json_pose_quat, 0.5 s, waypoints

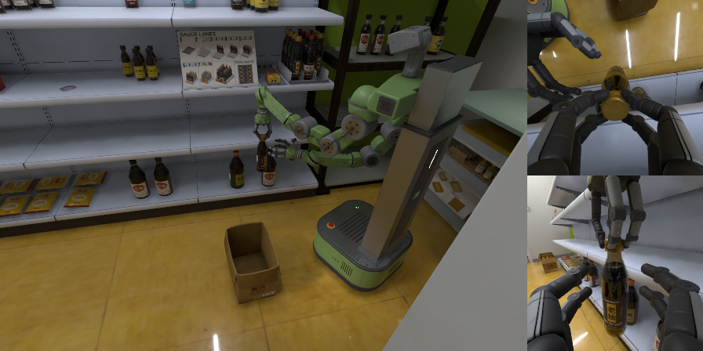R 574 231 619, 91 40 -1, 40 -91 0, 74, tips 19 -45 147, 18 45 147, -18 45 147, -18 -44 147. L 642 261 668, -1 -1 -100, 59 80 -1, 15, tips 19 15 145, 18 -16 145, -18 -15 145, -18 15 145. Base. Camera -497 1189 1489, 61 -51 -60, -62 -78 3
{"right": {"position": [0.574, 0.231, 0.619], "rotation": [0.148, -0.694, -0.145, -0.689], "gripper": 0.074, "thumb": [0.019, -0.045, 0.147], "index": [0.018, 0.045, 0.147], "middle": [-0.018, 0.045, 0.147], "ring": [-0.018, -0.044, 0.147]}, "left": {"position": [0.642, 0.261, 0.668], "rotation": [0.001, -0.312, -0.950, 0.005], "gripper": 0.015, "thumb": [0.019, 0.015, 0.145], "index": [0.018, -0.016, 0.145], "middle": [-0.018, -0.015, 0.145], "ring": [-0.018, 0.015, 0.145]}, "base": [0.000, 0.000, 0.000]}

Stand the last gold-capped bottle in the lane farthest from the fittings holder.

{"right": {"position": [0.611, 0.249, 0.622], "rotation": [0.148, -0.691, -0.147, -0.692], "gripper": 0.059, "thumb": [0.019, -0.035, 0.146], "index": [0.018, 0.033, 0.146], "middle": [-0.018, 0.032, 0.146], "ring": [-0.018, -0.032, 0.145]}, "left": {"position": [0.642, 0.261, 0.671], "rotation": [0.001, -0.326, -0.945, 0.003], "gripper": 0.000, "thumb": [0.017, -0.015, 0.128], "index": [0.021, 0.027, 0.116], "middle": [-0.015, 0.028, 0.114], "ring": [-0.015, -0.027, 0.117]}}
